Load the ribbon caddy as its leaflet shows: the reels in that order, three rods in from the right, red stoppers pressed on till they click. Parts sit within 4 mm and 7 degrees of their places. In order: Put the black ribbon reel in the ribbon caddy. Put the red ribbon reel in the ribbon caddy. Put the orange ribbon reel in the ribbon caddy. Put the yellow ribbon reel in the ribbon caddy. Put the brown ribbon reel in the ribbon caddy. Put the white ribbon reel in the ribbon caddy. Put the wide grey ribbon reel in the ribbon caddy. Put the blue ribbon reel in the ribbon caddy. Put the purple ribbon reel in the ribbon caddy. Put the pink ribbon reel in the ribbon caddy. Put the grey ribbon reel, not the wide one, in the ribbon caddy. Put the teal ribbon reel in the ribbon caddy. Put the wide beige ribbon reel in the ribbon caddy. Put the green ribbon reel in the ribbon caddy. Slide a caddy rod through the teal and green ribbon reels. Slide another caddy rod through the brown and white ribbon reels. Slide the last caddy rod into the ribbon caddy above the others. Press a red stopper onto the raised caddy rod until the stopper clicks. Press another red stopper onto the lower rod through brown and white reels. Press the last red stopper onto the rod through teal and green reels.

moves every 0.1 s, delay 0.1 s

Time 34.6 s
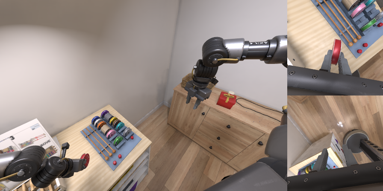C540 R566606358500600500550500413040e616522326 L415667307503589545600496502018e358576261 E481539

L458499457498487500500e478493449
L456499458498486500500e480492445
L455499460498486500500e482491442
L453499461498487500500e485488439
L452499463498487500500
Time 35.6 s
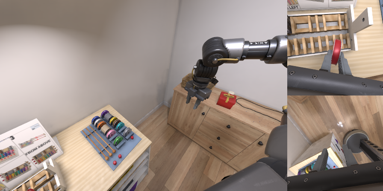C540 R567606358500600500550500413040e616522326 L368665268484592535588497547018e344566205 E481539

L450498466497487500500
L450499466497487500500
L452499467498487501500
L456499469498488501500
L465499475499491500500
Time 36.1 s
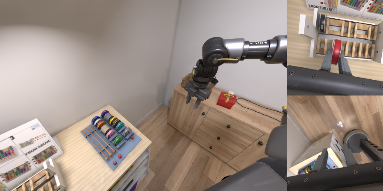C540 R567606358500600500550500413040e616522326 L341665250476594526574500568018e349560183 E481539

L476499483499493500500
L487499491
hold
hold
hold
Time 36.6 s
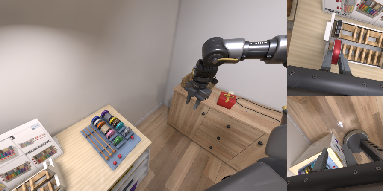C540 R567606358500600500550500413040e616522326 L335664245475594524569500572018e350559180 E481539

hold
L501509500
L501519500500500499500
L500528500
L500531500
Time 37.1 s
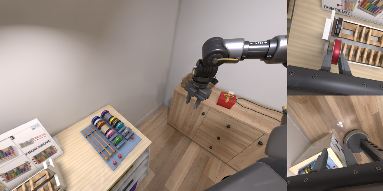C540 R566606358500600500550500413040e616522326 L335671245476594524569500572018e348560184 E481539

L500530500
L500526500
L501521500
L501518500
L501514500
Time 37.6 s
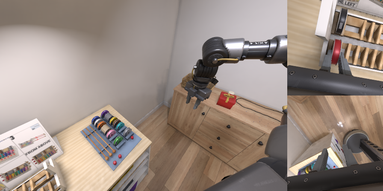C540 R567606358500600500550500413040e616522326 L335684245476594524569500572018e346566193 E481539

L500510500
hold
hold
hold
L500500500500500500514
L500500500500500500505
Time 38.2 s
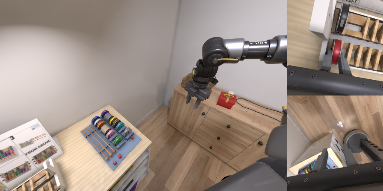C540 R567606358500600500550500413040e616522326 L335686245476594524569500572018e346567194 E481539

hold
hold
hold
hold
L500494500
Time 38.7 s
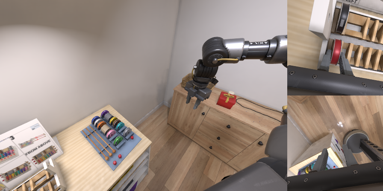C540 R567606358500600500550500413040e616522326 L335687245476594524569500572023e346567195 E481539

L500484500
L501477501499503500500
L502475501498507500500
L502477508498511499509
L502480516497515499500
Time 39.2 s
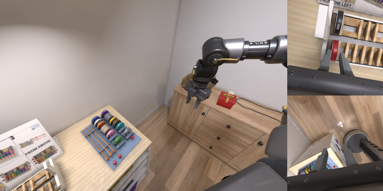C540 R566606358500600500550500413040e616522326 L335677246477594524574501567023e347563189 E481539

L504484528496517498500
L505488540496519498500
L506492549496518499500
L507496553496516499500
L508498556496516499500e494506552
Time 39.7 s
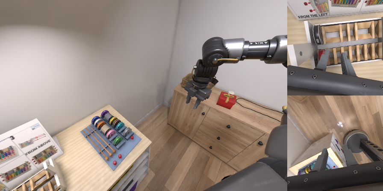C540 R567606358500600500550500413040e616522326 L338671263487596524591502542032e345564196 E481539

L507501556496515499500
L506501556497516499500
L507503555497517499500
L507503555496518499500
L508502556496518499500
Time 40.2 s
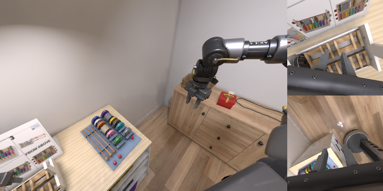C540 R567606358500600500550500413040e616522326 L341672291495598520599502515032e344568224 E481539

L507502554496518499500
L507502551497517499500
L506502543497514500500
L504501532498511500500
L502500519499507500500
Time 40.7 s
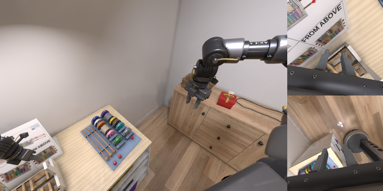C540 R566606358500600500550500413040e616522325 L344673316502599514599500486032e353571253 E481539

hold
L500500501
hold
hold
B500500499
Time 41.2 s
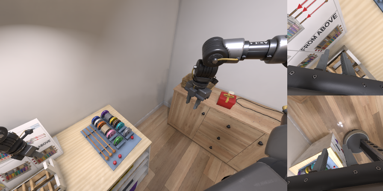C540 R567606358500600500550500413040e616522326 L345673320503599514598500482032e356572259 E481539

B500500492
B500500479
L501499501 B500500464
R503500500 B500500451
L503498502 B500500441
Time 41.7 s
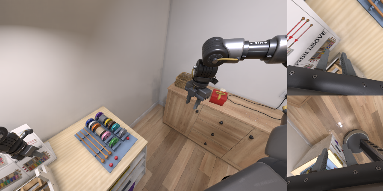C540 R567606358500600500550500413040e617522326 L345673320503599514598500482032e357572259 E481539

R503501500 B500500434
R502500499 B500500429
L500500500 B500500429
B500500431
B500500437
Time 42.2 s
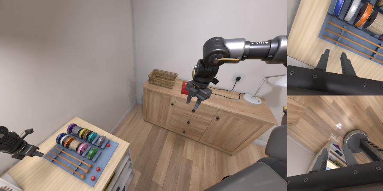C540 R567606358500600500550500413040e614522328 L345673321503599514598500482032e355572255 E481539

L500500499 B500500445
R499500500 B500500457
B500500470
R497499500 L498501498 B500500485
R496499500 L497501497
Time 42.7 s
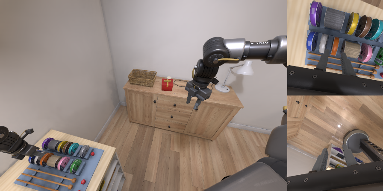C540 R567606358500600500550500413040e615522326 L345673320503599514598500482032e356572258 E481539

hold
hold
hold
hold
hold
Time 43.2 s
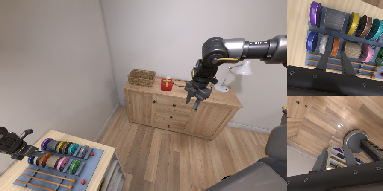C540 R566606358500600500550500413040e616522326 L345673320503599514598500482032e356572259 E481539

hold
L500500500
hold
hold
L500501500
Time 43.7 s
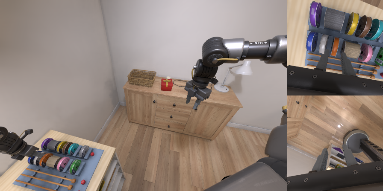C540 R566606358500600500550500413040e616522326 L345673320503599514598500482032e356572259 E481539

L501507500
L501515500
L500521500
L499523500
L500523500
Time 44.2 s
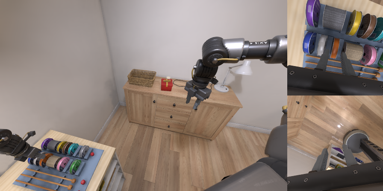C540 R566606358500600500550500413040e616522326 L345679320503599514598500482032e358575261 E481539

L501521500
L500516500
L500510499
L500505500
hold
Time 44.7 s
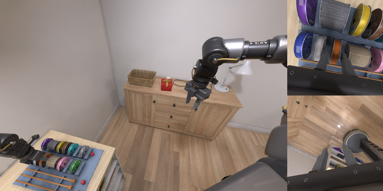C540 R566606358500600500550500413040e616522326 L345688320503599514598500482032e361582263 E481539

hold
L500500500500500500478
hold
hold
hold
L500498499
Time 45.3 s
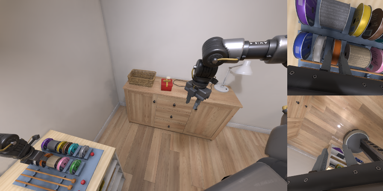C540 R566606358500600500550500413040e616522326 L345688320503599514598500482018e361582263 E481539

L500488499
L500478500
L499470500501498501500
L499469496501494501500
L496470486503489501500
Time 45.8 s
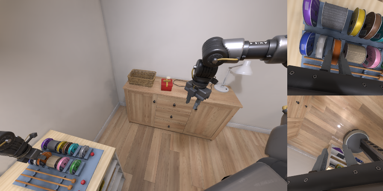C540 R566606358500600500550500413040e616522326 L345679320501599515599501484018e356575258 E481539

L492474473504484502500
L489480458504483503500
L487485448504484502500
L486491443504486502500
L486495442503488502500
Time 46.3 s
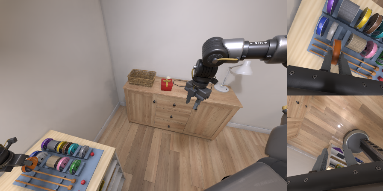C540 R566606358500600500550500413040e616522326 L341668304493598520600505508018e347569238 E481539

L486498443503488502500
L486499443504487502500
L487499442504486502500
L487499441504485502500
L489499441504484502500
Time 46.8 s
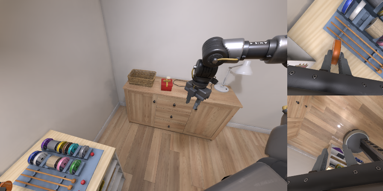C540 R566606358500600500550500413040e616522326 L333667272484596524594508533018e344564202 E481539

L492499440504485502500
L495499440504485503500
L498498440504485503500
L501498441504484502500e517485453
L504499441504485502500e519487454
